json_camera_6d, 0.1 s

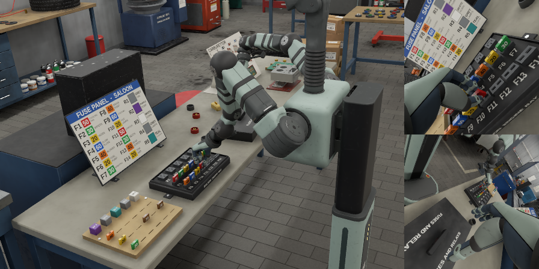R 192 -228 2063, 6 90 44, -39 43 -82, 81, tips 13 -10 103, 18 89 104, 3 90 105, -11 90 102. L -2 110 1727, -3 90 44, 87 24 -43, 2, tips 12 -30 104, 20 -45 105, 5 -45 105, -8 -36 47. Base. Camera 920, -6 -89 -44
{"right": {"position": [0.192, -0.228, 2.063], "rotation": [0.919, 0.118, -0.376, -0.389, 0.428, -0.816], "gripper": 0.081, "thumb": [0.013, -0.010, 0.103], "index": [0.018, 0.089, 0.104], "middle": [0.003, 0.090, 0.105], "ring": [-0.011, 0.090, 0.102]}, "left": {"position": [-0.002, 0.110, 1.727], "rotation": [0.494, -0.369, 0.787, 0.869, 0.237, -0.435], "gripper": 0.002, "thumb": [0.012, -0.030, 0.104], "index": [0.020, -0.045, 0.105], "middle": [0.005, -0.045, 0.105], "ring": [-0.008, -0.036, 0.047]}, "base": [0.000, 0.000, 0.000]}

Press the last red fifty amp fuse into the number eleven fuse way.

{"right": {"position": [0.192, -0.228, 2.063], "rotation": [0.919, 0.118, -0.376, -0.389, 0.429, -0.815], "gripper": 0.081, "thumb": [0.013, -0.010, 0.103], "index": [0.018, 0.089, 0.104], "middle": [0.003, 0.090, 0.105], "ring": [-0.011, 0.090, 0.102]}, "left": {"position": [-0.001, 0.114, 1.728], "rotation": [0.493, -0.369, 0.788, 0.870, 0.234, -0.434], "gripper": 0.000, "thumb": [0.013, -0.046, 0.098], "index": [0.018, -0.037, 0.102], "middle": [0.004, -0.037, 0.101], "ring": [-0.008, -0.035, 0.047]}, "base": [0.000, 0.000, 0.000]}
